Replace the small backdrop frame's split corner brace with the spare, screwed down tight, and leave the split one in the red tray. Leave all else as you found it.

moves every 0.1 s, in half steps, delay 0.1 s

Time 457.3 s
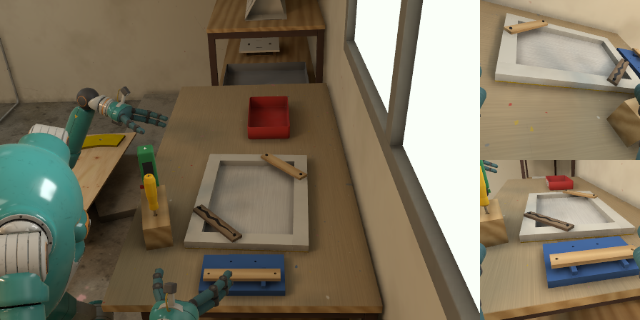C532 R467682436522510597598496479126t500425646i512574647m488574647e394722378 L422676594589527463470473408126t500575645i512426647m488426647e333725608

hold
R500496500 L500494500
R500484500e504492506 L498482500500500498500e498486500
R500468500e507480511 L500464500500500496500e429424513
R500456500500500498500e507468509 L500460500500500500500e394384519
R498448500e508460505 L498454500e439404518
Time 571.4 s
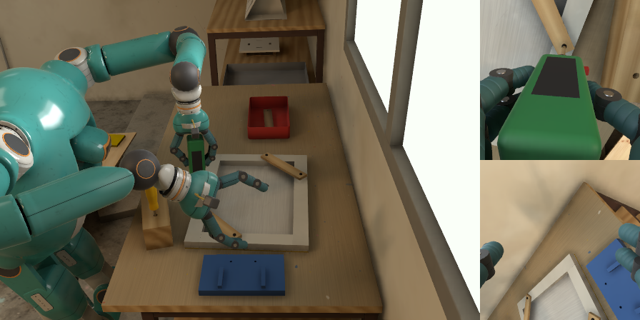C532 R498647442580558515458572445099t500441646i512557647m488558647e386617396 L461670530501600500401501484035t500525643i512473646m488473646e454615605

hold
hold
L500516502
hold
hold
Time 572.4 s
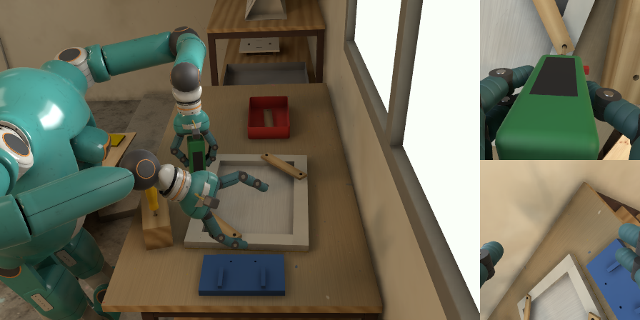C532 R498647442580558515458572445099t500441646i512557647m488558647e386617396 L461671530501600500402500482035t500525643i512473646m488473646e454615605

L498500502500494502500
L498490502500498500500
L498468502
L498446500t500466485i500528490m500528490
L490434499
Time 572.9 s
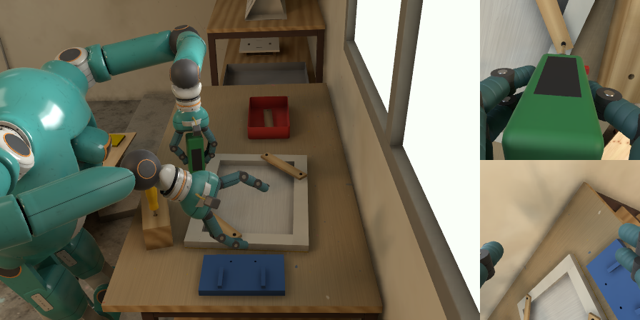C532 R498647442580558515458573445099t500441646i512557647m488558647e386617396 L460664530500600500403500478035t500526644i512474646m488474646e453612605

L476440502500502502500
L454434505
L431436509500502500500
L411456512500504500500
L403484511
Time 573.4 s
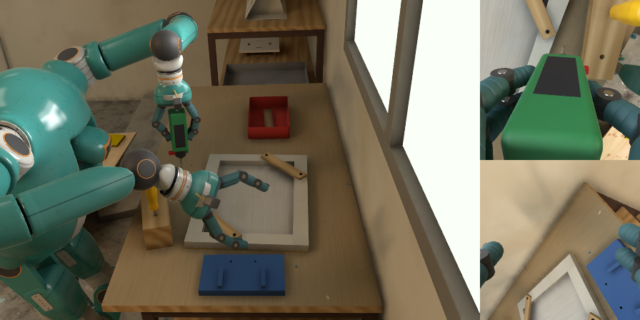C532 R498647442580558515458573445099t500441646i512557647m488558647e386617396 L446649532501600500402501480035t500526644i512473646m488473646e451603606

L411516510500504502500e498492504
L425536509e500500500
L451542507
L476534502
L492522501
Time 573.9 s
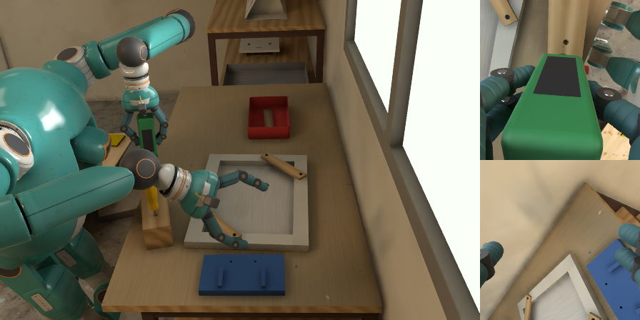C532 R498647442580558515458572445099t500441646i512557647m488558647e386617396 L429657534500600500402500481035t500526644i512473646m488473646e451604606

hold
hold
hold
L495506490504500494500
L489516481509500491500
L489522485507500492500
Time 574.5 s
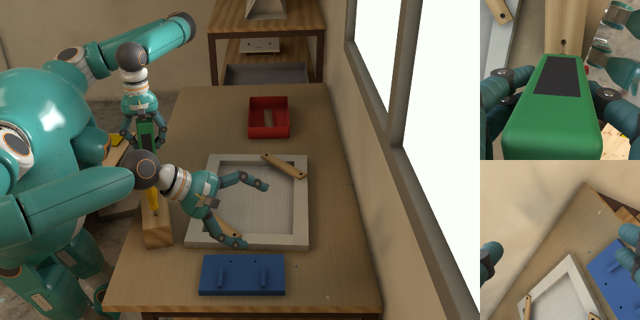C532 R498647442580558515458572445099t500441646i512557647m488558647e386617396 L429659533503600502402503482035t500526644i512473646m488473646e452603601

L496526496
L500536502
L502546502
L500554500
L500552498
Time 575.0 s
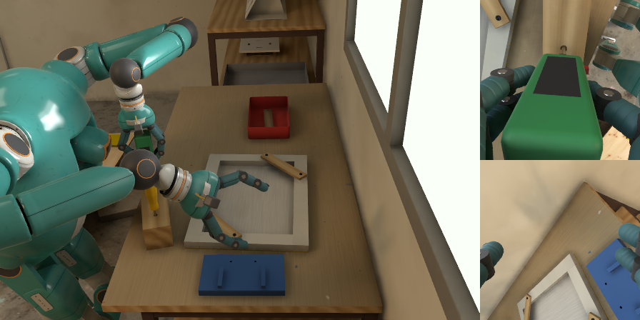C532 R498647442580558515458572445099t500441646i512557647m488558647e386617396 L428669532505600504402505481035t500526644i512473646m488473646e454610599

L500542500
L500528502
L500512500
hold
L500500500
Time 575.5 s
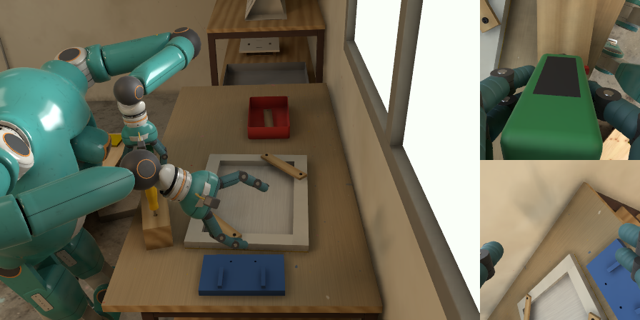C532 R498647442580558515458572445099t500441646i512557647m488558647e386617396 L428677532505600504402505481035t500526644i512473647m488473646e454614599

hold
L500502500t500474489i500521493m500521493
Lt500491497i500508498m500508498
Lt500501500i500499500m500499500
Lt500502500i500498500m500498500
Lt500503500i500497500m500497500
Lt500503500i500496500m500496500
Lt500513501i500488500m500488500
hold
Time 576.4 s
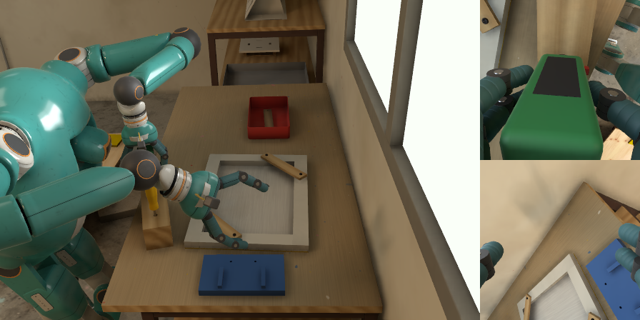C532 R498647442580558515458572445099t500441646i512557647m488558647e386617396 L428677532505600504402505481045t500530644i512469647m488469647e454614599

Lm500492500
hold
Li500499500
hold
L500494500t500504500i500496500m500496500
L500468500t500508500i500493500m500493500
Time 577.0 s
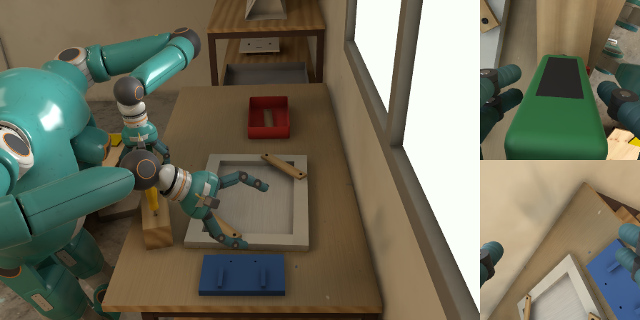C532 R498647442580558515458572445099t500441646i512557647m488558647e386617396 L428677532505600504402505481065t500542645i512459647m488459647e454614599

L500438500e492456503
L500420500e488444505
L498416502t500503500i500496500m500497500
L502414504498500500500t500510500i500489500m500489500
L505414514496502498500t500510500
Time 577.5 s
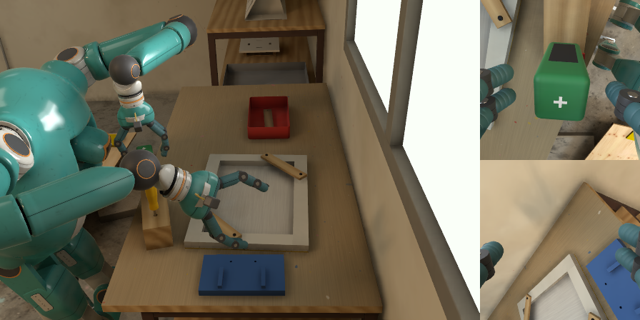C532 R498647442580558515458572445099t500441646i512557647m488558647e386617396 L428659532505600504402506481081t500550645i512451647m488452647e451601601

L517416539486502493500
L530420562479502488500
L535426573477502488500
L531436566479500488500e450492607
L524452552485500491500
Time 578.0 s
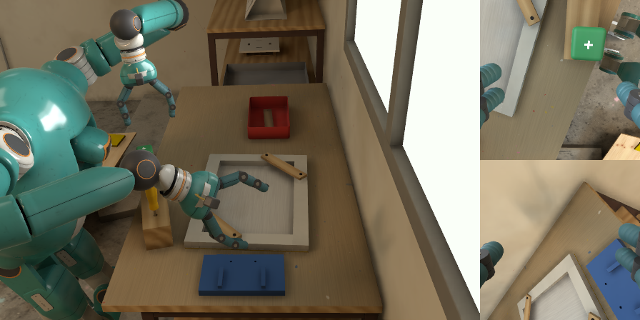C532 R498647442580558515458572445099t500441646i512557647m488558647e386617396 L435638545513598487402510482099t500559645i512442647m488442647e442596626

L516468533488500493500
L509484517
hold
hold
hold
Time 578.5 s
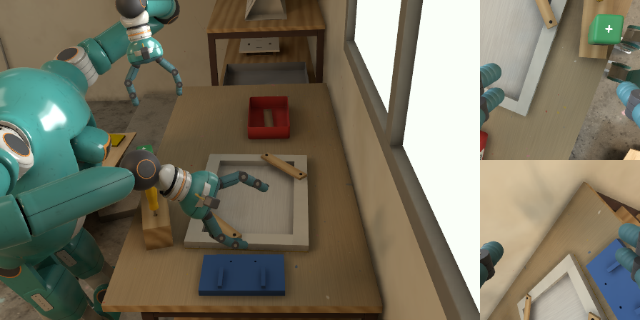C532 R498647442580558515458572445099t500441646i512557647m488558647e386617396 L438632551517597480403513481099t500559645i512442647m488442647e437597634

hold
hold
hold
hold
hold
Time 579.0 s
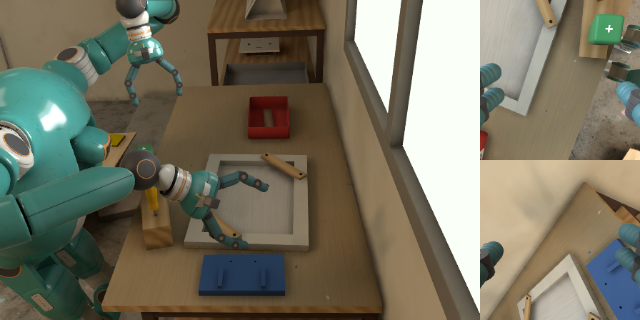C532 R498647442580558515458572445099t500441646i512557647m488558647e386617396 L438632551517597481403513481099t500559645i512442647m488442647e437597634

hold
hold
hold
hold
hold
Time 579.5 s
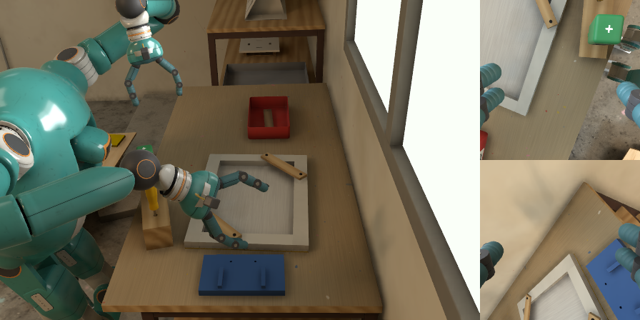C532 R498647442580558515458572445099t500441646i512557647m488558647e386617396 L438632551517597481403513481099t500559645i512442647m488442647e437597634

done
